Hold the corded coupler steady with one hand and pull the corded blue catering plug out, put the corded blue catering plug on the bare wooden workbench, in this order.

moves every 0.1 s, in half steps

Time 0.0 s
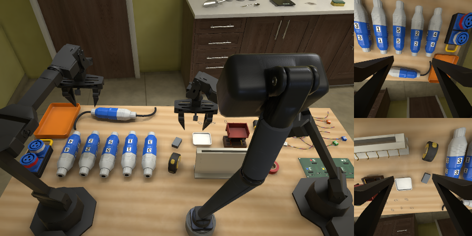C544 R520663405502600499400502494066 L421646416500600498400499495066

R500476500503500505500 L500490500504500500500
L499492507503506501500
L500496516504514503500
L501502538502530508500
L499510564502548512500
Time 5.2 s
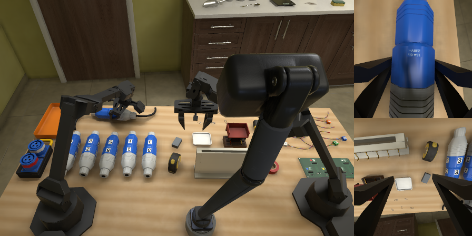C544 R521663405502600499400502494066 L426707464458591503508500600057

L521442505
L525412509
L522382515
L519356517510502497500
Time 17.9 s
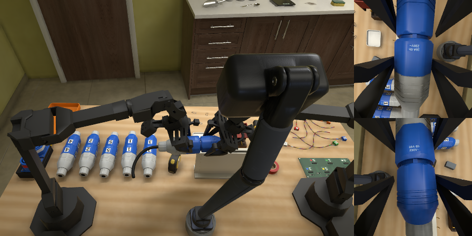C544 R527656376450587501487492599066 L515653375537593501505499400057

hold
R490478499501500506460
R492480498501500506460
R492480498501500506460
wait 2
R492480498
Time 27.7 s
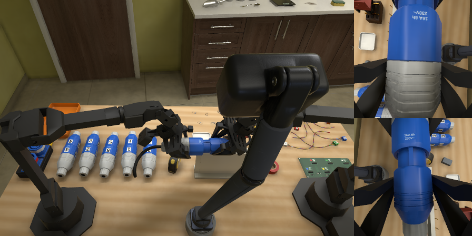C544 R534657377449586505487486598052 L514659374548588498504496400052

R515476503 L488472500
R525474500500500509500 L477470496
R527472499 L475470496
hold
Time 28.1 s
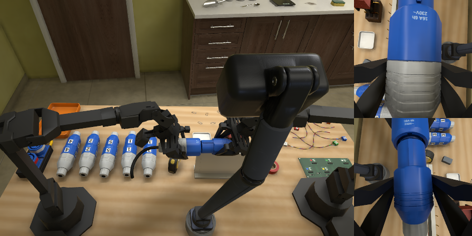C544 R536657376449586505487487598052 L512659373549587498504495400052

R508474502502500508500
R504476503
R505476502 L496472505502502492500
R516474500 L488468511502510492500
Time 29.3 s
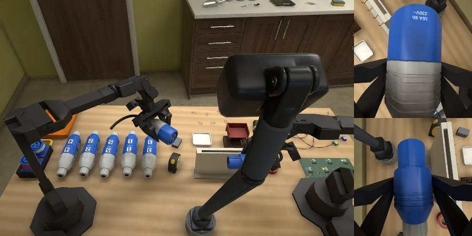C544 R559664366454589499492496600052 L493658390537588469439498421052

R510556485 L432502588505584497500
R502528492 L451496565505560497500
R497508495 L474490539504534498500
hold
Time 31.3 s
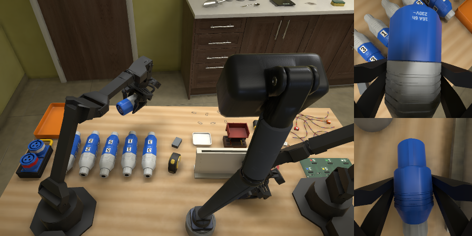C544 R561704361455589489470497595052 L455671437470590468430502571052

L422508607511588499500
R497502504 L422508607510588497500
L422508604510586497500
L426516598510582497500
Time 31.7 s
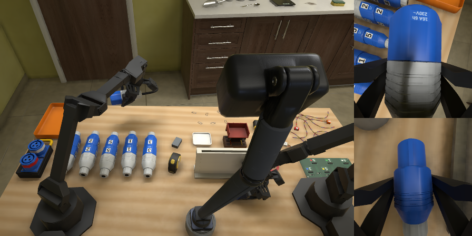C544 R561706361455589489471497596052 L442676455461591490480501598053

L436536583509568500500
L452554567509552500500
L471580543509532500500
L487606523506518499500
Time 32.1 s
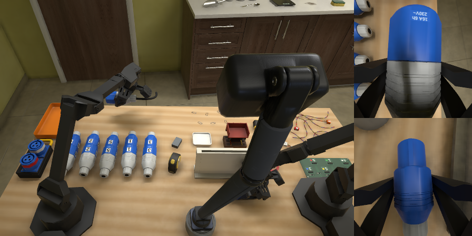C544 R561706361455589489471497596052 L436687464460592504507499600053

L494618510
L496610505
L496588505
L496566505
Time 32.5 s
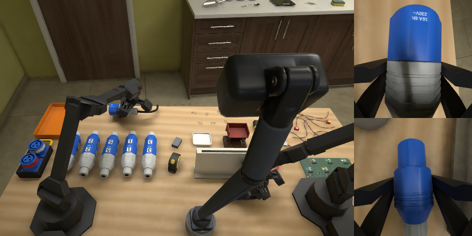C544 R561706361455589489471497596052 L436706464460592504510500600053

L497544506
L497526506
L498512508
hold
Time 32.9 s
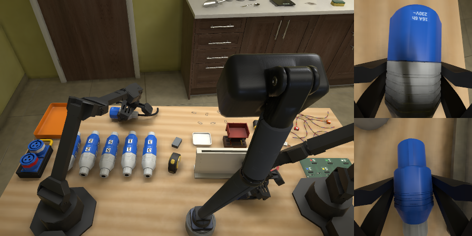C544 R561706361455589489471497596052 L436710464460591505510499599053

hold
R491492505500500504514 L504504507503500496513
R488486507501500506500 L511498508502500492500
R486486508 L513496507
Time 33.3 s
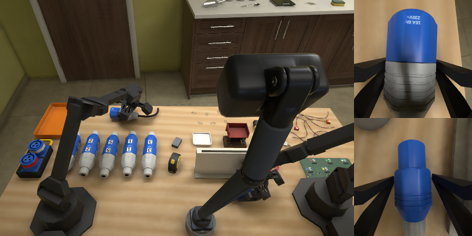C544 R561706361454588489471497596066 L436710466461592507511497599065

R489484508501502506500 L511494499
R489470508 L510482497
R490452510 L510462497
R490420508 L511428499
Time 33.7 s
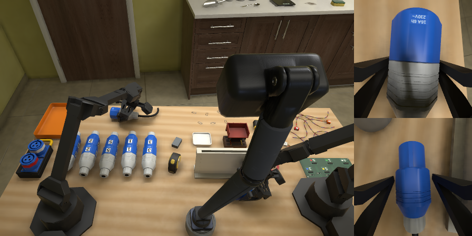C544 R562704361455588489471498596066 L436710464462592503510500600066

R489392508 L508390507
R489368508 L508352514
R494358510 L507330517
R496368509 L505338513
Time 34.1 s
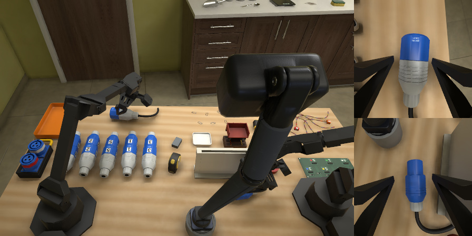C544 R562687361454588488471498596066 L436695464461592502510503599066

R497386506 L505360509
R494418506 L504396507
hold
L504444507
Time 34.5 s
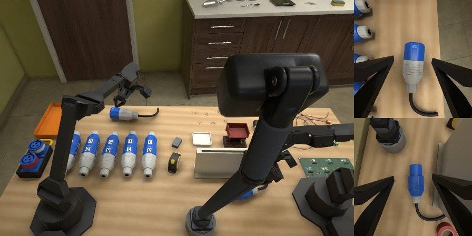C544 R562678362455588489471497596066 L436685464461592502510502599066

hold
hold
hold
hold
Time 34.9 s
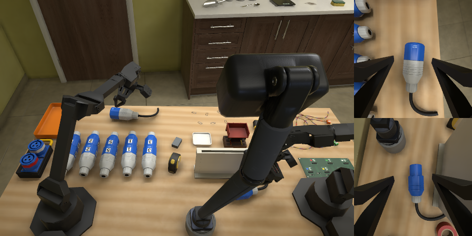C544 R562677362455589489471497596066 L436685464461592501510503599066

hold
hold
hold
hold
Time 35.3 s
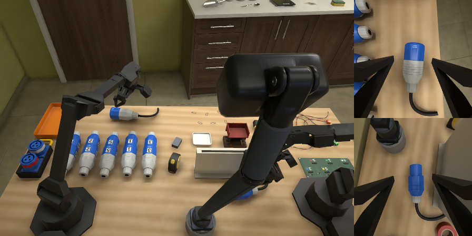C544 R562677362455589489471497596066 L436685464461592501510503599066

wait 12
R490478503
done
